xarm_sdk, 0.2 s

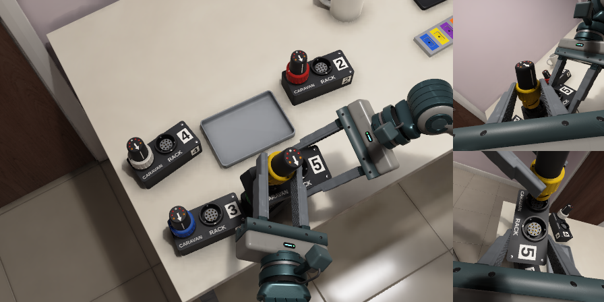R 426 -393 171, 68 45 -58, 67 -71 24, 70. L 452 -348 278, 33 -92 -20, -89 -24 -40, 49. Camera 361 -11 1095, 20 -37 -91, -93 -36 -6
right.set_servo_cartesian([426.0, -392.6, 171.2, 157.5, -51.5, 61.2])
right.set_gripper_position(464)
left.set_servo_cartesian([451.5, -347.8, 278.4, -116.7, -63.7, -135.8])
left.set_gripper_position(323)

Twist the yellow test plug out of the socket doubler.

right.set_servo_cartesian([409.4, -429.4, 158.5, 162.1, -48.5, 60.3])
right.set_gripper_position(396)
left.set_servo_cartesian([464.2, -350.4, 278.5, -121.9, -64.6, -131.6])
left.set_gripper_position(258)
